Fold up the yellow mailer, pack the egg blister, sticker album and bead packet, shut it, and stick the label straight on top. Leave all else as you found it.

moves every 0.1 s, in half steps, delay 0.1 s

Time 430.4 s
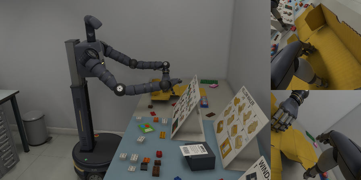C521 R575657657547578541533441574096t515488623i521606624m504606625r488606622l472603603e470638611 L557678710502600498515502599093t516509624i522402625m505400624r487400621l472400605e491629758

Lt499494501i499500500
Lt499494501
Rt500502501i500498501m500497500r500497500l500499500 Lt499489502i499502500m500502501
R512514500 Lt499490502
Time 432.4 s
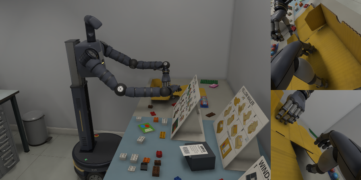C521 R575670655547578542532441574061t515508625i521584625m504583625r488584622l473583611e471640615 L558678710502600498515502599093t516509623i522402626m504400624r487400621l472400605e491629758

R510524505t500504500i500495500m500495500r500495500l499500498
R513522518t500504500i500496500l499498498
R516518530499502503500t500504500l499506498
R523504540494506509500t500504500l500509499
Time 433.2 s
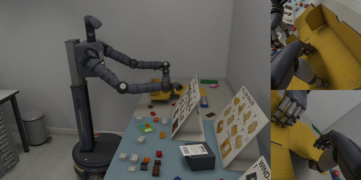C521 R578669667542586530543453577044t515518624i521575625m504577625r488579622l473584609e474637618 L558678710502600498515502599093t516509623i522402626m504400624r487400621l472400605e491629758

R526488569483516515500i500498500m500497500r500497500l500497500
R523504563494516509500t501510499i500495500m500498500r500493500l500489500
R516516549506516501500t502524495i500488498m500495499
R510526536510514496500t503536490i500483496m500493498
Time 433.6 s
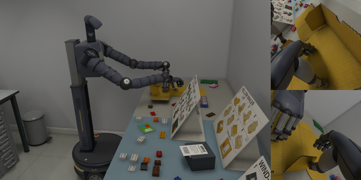C521 R581665680538591518555462575040t515519624i521573625m504575625r488574622l472577609e480632623 L558678710502600498515502599093t516509623i522402626m504400624r487400621l472400605e491629758

R511530529509512495500t503524493i500489497m500495498
R512536523507510496500t502516495i500490498m500492499r500497500l500497500
R511538517507506496500t501504500m500493500r500494500l500494500
R507542512507504496500t500506498i500492498m500492499
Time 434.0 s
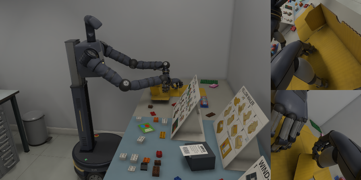C521 R582670686543588520559455568000t517548616i521559622m504566623r488570622l472572609e478636627 L557678710502600498515502599093t516509623i522402626m504400624r487400621l472400605e491629758

R508538505505504497500t500503500i499494499
R507506484498498504500t500498502i499497500m500499500r499500500l500499500
R507468465487490510500t499486506i500504502m500504502r500502500l500502500
R504460450484482512500t499478507i501510502m500508503r500504500l500504500
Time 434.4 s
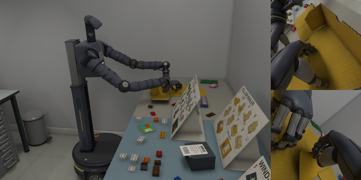C521 R581671685544588521558455567000t517548618i520558623m504561623r487566622l472567609e476638628 L558678710502600498515502599093t516509623i522402626m504400624r487400621l472400605e491629758

R502478447483478511500i501508502m500505502r500501500l500502500
R502496458479474508500i500506501m500503501
R505508478476472508500t499497500i500500501m500499500r500498500l500498500
R506514491475472506500i500499500
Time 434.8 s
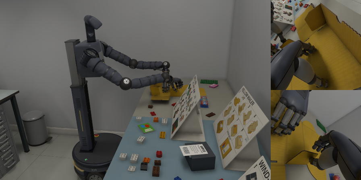C521 R579666675535592514548469582025t515527625i521567625m504567625r487567622l472570609e480631621 L557678710502600498515502599093t516509623i522402626m504400624r487400621l472400605e491629758

R507514496474472504500t500502500i500497500m500497500r500497500l500497500
R506514494473472502500t501507499i500496499m500499500r500498500
R506516494473472502500t500502500i500497500m500498500r500498500l500497500
R507516496476474503500t500506499i500495499m500498500r500498500
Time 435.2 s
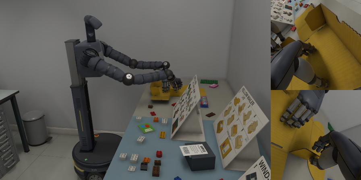C521 R578667674532595503530487595018t515531624i521563625m504565625r488565622l472567609e485624624 L558678710502600498515502599093t516509623i522402626m504400624r487400621l472400605e491629758

R507514496479476504500t501516495i499490497m500495498
R508512497485484502500t500502500i500498500m500499500
Rt500495501i500504501
Rt499489503
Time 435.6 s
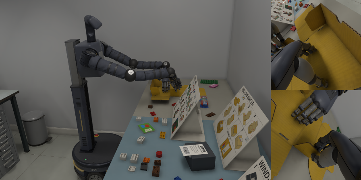C521 R578668672531595495515500599006t516538622i521558624m504562624r488563622l472565609e488618629 L558678710502600498515502599093t516509623i522402626m504400624r487400621l472400605e491629758

Rt500498502i500498501m500498501r500497500l500496500
Rt500503500m500496500r500495500l500494500
Rt500506500i500494500m500495500r500495500l500494500
Rt500506500i500493500m500494500r500495500l501494500
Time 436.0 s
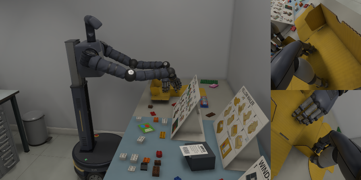C521 R578668672531595495516500599011t515533625i521558626m504560625r488560622l472561609e488618629 L558678710502600498515502599093t516509623i522402626m504400624r487400621l472400605e491629758

Rt500505500i500493500m500495500r500495500l501494500
Rt500505500m500495500r500495500l500494500
Rr500494500
Rt502516494i499489496m500497498r500493500l500495500
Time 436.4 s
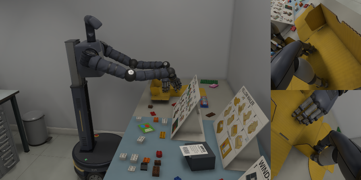C521 R578668673531595495516500599001t515538625i521553626m504554626r488554622l472554610e488618629 L557678710502600498515502599093t516509623i522402626m504400624r487400621l472400605e491629758

Rt504532484i498481491m501493496
Rt507543473i497474486m501489494
Rt506540474i497473485
Rt506540475i496471485m500487493r500499500l500499500
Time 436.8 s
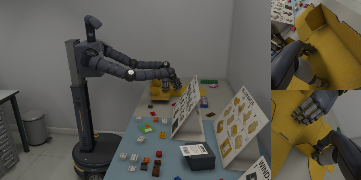C521 R578668673531595495516500599000t516542624i522553626m505554625r488548622l472550610e488618629 L558678710501600498515502599093t516509623i522402626m504400624r487400621l472400605e491629758

hold
Rt506539476
hold
R512510497
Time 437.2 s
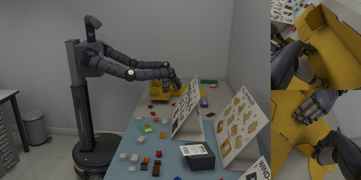C521 R578668673531595495516500599000t515542624i521553626m501553625r487547622l472549610e488618629 L558678710502600498515502599093t516509623i522402626m504400624r487400621l472400605e491629758

hold
R512510497
hold
hold
R502502499501502509500
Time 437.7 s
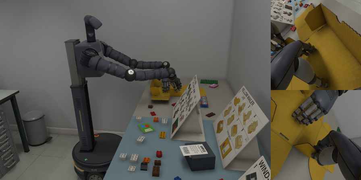C521 R578668672531595495515500599000t515542624i521553626m501553625r487547622l472549610e489618630 L557678710502600498515502599093t516509623i522402626m504400624r487400621l472400605e491629758

R493492500502502515500
R488490503502500515500
R483490506500500512500
R478492506499500506500
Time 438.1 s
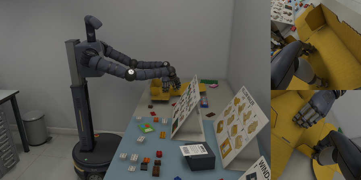C521 R575666673524597497516499599000t514541624i521553626m501553624r487547622l472549610e489617629 L558678710501600498515502599093t516509623i522402626m505400624r487400621l472400605e491629758

R474494504498500497500
R471498506497500492500
R466502507499500491500e473526449
R465508508499500494500
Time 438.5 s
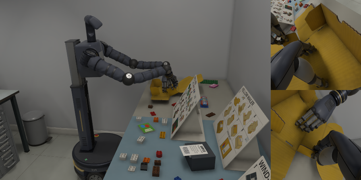C521 R569663673531595495516500599000t515541624i521552626m501553624r487547621l472549610e485622620 L558678710501600498516502599093t517509623i522402626m505400624r487400621l472400605e491629758

R463512509499500494500
R463520509499500494500
R463526509498500497500
R465532508499500498500t505541474i497472484r500501501
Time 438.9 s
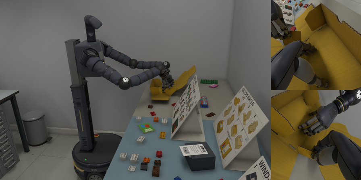C521 R563661675542591494516500599000t516540624i521552626m501552624r487546620l472549610e479627611 L558678710501600498516502599093t516509623i522402626m505400624r487400621l472400605e491629758

R466538507499500498500t506541474i497473486m503489495
R468542506498500497500r499505503
R470546505498500497500
R473550505499500498500
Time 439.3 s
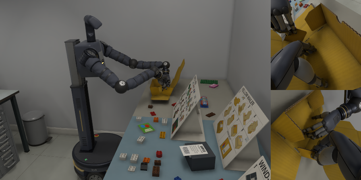C521 R556663676551586493516499599000t516541624i521552626m501553624r489541617l472549610e473631606 L557678710502600498515502599093t516509623i522402626m505400624r487400621l472400605e491629758

R477554505497500499500r499506504
R487548501
Ri497471485m504488494r498509506
hold
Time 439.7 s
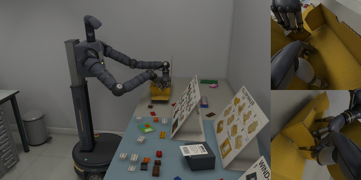C521 R551666677556583492515499599000t516542624i521553627m501554625r490538616l472549610e468635603 L557678710502600498515502599093t515509623i521402626m504400624r487400621l472400605e491629758

hold
Rm500487493r497512507
R512528497
R527516495502502518500
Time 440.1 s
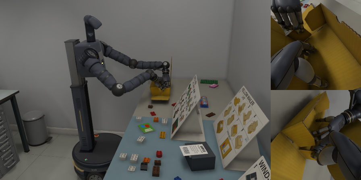C521 R551666677555583492516499599000t516542623i521553627m507554625r490537616l472549610e468635603 L557678710502600498515502599093t515509623i522402626m504400624r487400621l472400605e491629758

R547504492502502527500
R562500490502500529500m498485492
R566502489502498529500r498510505
R568508488501500528500t506538476r498507503
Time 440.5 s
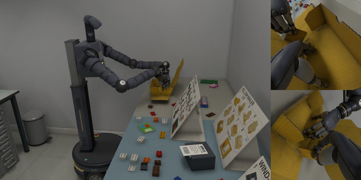C521 R558662676543590494516499599000t517543623i521554627m507555626r489541619l472549610e474630607 L557678710502600498515502599093t515509623i521402626m504400624r487400621l472400605e491629758

R565512491500500523500
R543518494500500514500m498484491r499503502
Ri497471485r501499500
Rm498484490r500500501
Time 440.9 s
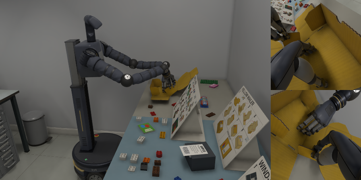C521 R566661675530595496516499599000t517543623i521554627m508554626r487546621l472549610e483623616 L557678710502600498515502599093t516509624i522402626m504400624r487400621l472400605e491629758

R512520497m496483489r500501501
hold
Rt507538476m501486492
hold
R518520496500500504500t507535479i497473486m500487493
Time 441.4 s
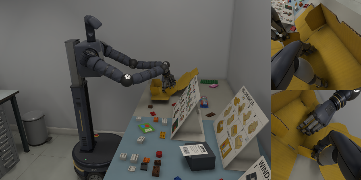C521 R566661674531595495516500599000t516543623i521554627m504554625r488545621l472549610e483623616 L557678710502600498515501599093t515509624i522402626m504400624r487400621l472400605e491629758

R529522494501502509500t506531484i497476489m500488494r500501500
R527522495t502515494i499489496m501494497
R518520496498500504500t500500499i499501500m502500500
Rt500499500i499502500m501502500r500501500l500502500
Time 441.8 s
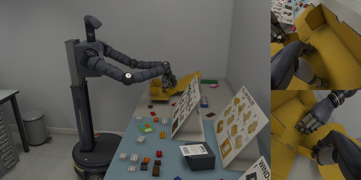C521 R568661674527596496517499599000t516542624i522554627m502555626r488546621l472549610e485621619 L557678710502600498515501599093t516509624i522402626m504400624r487400621l472400605e491629758

Rt500498500i499503500m501503500r500503500l500504500
Rt501497500i500504500m501504500r500504500l499505500
Rt500490500i500512499m501509500r499516501l500514501
Rt499489501r499521501l500514500
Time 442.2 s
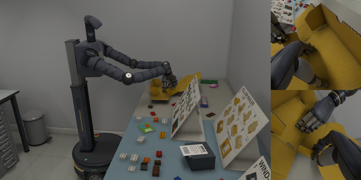C521 R569662673527596496517500599004t516539624i521557627m504558626r488547620l472552610e485621619 L557678710502600498515502599093t516509623i522402626m505400624r487400621l472400605e491629758

R508514502i500507499r499520501l500510500
Ri500501499m499502499r501515500l501506499
Rm499500499r501506500
Ri500499500r500499501
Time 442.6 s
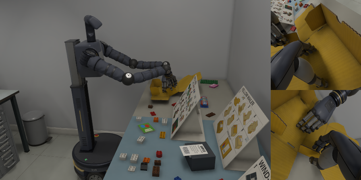C521 R568663673527596495517500599023t515529625i521567626m505566626r487569621l472566610e485622619 L557678710502600498515502599093t516509624i522402626m505400624r487400621l472400605e491629758

Rr500496501l500501500
hold
Rr500498500
hold
